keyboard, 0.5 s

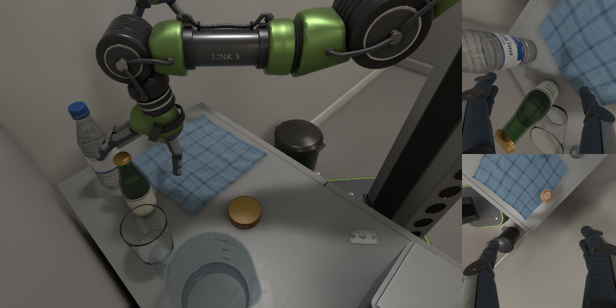R -163 286 630, 0 100 0, -100 0 -5, 126, tips 0 -75 146, 12 74 147, -12 74 147. L -197 411 381, -48 88 -2, 88 48 4, 126, tips 0 75 145, 12 -74 147, -12 -74 147. Camera 517, -3 72 69, 100 4 0

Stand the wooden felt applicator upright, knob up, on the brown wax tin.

R> a1 f26 i2 e6 j1 x21 thumb 0 13 0 index 0 -14 0 middle 0 -14 0 L> d25 r1 w6 k3 e7 l1 x20 thumb 0 -13 0 index 0 14 0 middle 0 14 0
